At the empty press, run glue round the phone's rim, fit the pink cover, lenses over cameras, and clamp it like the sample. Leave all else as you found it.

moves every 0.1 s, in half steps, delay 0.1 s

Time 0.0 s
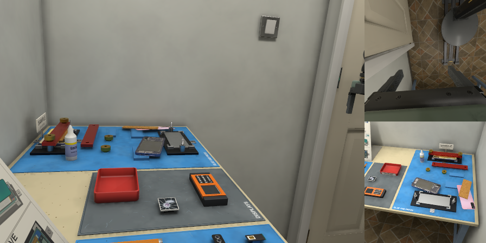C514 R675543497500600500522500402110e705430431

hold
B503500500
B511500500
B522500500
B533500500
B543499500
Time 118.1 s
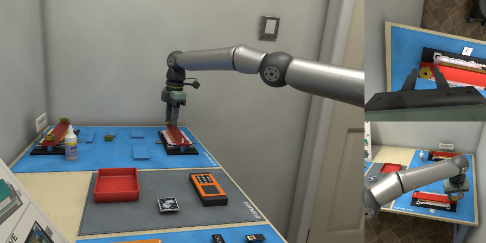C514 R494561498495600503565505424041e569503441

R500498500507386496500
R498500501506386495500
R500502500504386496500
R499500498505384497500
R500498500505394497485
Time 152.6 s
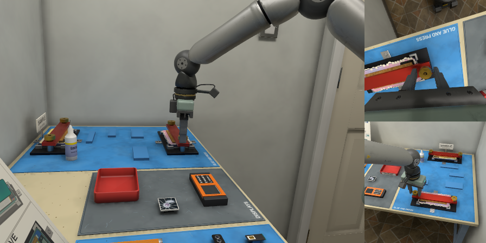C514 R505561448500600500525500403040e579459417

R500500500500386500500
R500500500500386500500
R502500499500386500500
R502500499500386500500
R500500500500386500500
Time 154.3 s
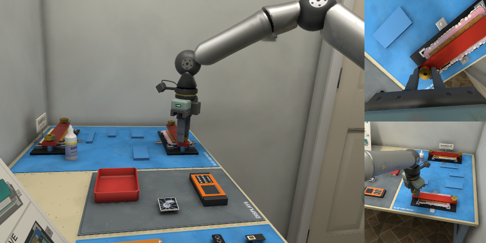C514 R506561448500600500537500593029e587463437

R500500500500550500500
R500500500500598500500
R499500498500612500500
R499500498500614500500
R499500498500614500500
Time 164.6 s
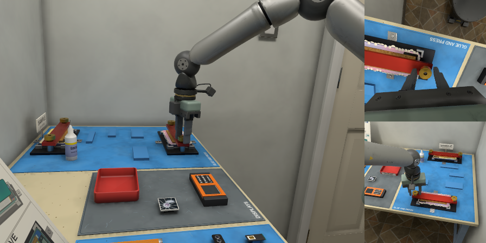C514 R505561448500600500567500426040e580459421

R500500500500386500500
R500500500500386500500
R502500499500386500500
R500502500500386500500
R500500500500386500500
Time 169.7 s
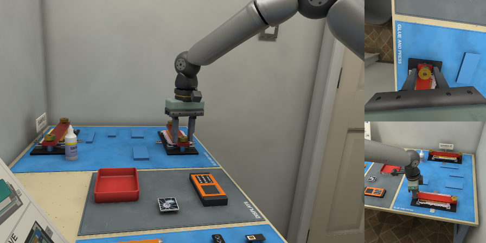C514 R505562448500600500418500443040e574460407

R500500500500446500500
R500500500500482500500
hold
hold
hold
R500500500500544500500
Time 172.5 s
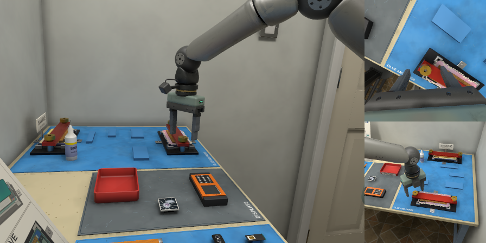C514 R506555448500600500423500563080e572460397

R528438488
R533434486
R535436485500500500500
R531444486
R526454489
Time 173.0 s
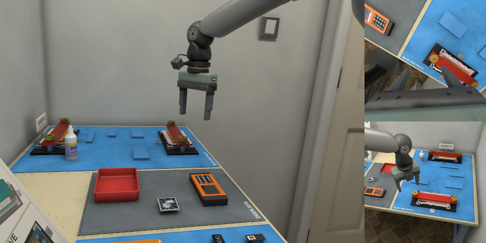C514 R514539444500600500422500563080e580450393

R516472492
hold
R501498502
hold
R500500500
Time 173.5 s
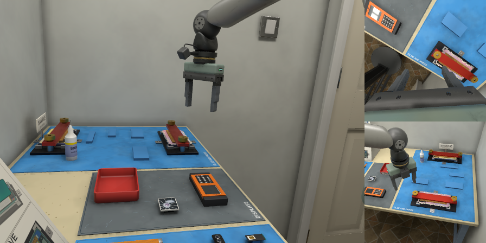C514 R517534443500600500422500563080e585446391

hold
hold
hold
hold
hold
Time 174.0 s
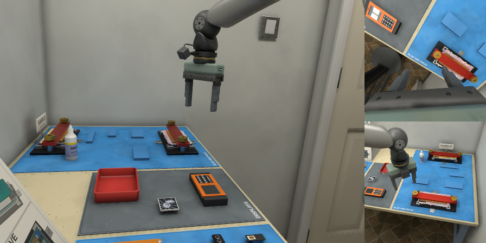C514 R517534443500600500423500563080e585446391

hold
hold
hold
hold
hold
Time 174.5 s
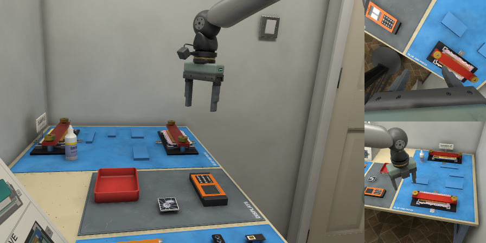C514 R517534443500600500422500563080e585446391

done
